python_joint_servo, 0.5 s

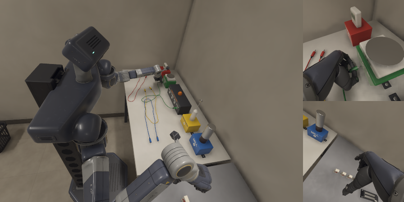R joints 73 86 -47 99 77 -99 18, 460 -372 304, 0 0 -100, 100 0 0, 72, tips 15 -12 123, 16 105 124, 6 44 74, -10 40 66, -21 39 60. L joints 63 64 -61 49 28 -65 89, 561 645 31, 43 -10 -90, 10 -98 16, 1, tips 19 -34 106, 19 -56 108, 7 -45 63, -10 -43 56, -22 -42 51. Torso joints 573. Base. Camera 211 -555 872, 17 73 -66, 98 -11 14
right.servo_j([1.269, 1.497, -0.817, 1.723, 1.351, -1.722, 0.321])
right.gripper.move(0.072)
right.move_thumb(0.015, -0.012, 0.123)
right.move_index(0.016, 0.105, 0.124)
right.move_middle(0.006, 0.044, 0.074)
right.move_ring(-0.010, 0.040, 0.066)
right.move_little(-0.021, 0.039, 0.060)
left.servo_j([1.102, 1.124, -1.072, 0.854, 0.491, -1.141, 1.560])
left.gripper.move(0.001)
left.move_thumb(0.019, -0.034, 0.106)
left.move_index(0.019, -0.056, 0.108)
left.move_middle(0.007, -0.045, 0.063)
left.move_ring(-0.010, -0.043, 0.056)
left.move_little(-0.022, -0.042, 0.051)
torso.move(0.573)
base.move(0.000, 0.000, 0.000)

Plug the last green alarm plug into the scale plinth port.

right.move_index(0.016, 0.106, 0.124)
left.servo_j([1.090, 1.124, -1.071, 0.839, 0.488, -1.133, 1.563])
left.gripper.move(0.000)
left.move_thumb(0.019, -0.041, 0.103)
left.move_index(0.020, -0.049, 0.104)
left.move_little(-0.021, -0.041, 0.051)
